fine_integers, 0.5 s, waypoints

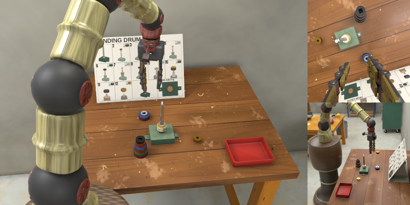R 648 -121 1030, 1 -1 -100, 3 100 -1, 44. Camera -368 -258 1783, 76 10 -64, 13 -99 1
64796,-12092,103022,512,31348,-91,4388

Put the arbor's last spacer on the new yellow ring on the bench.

58592,-17358,100662,525,31424,-91,4388
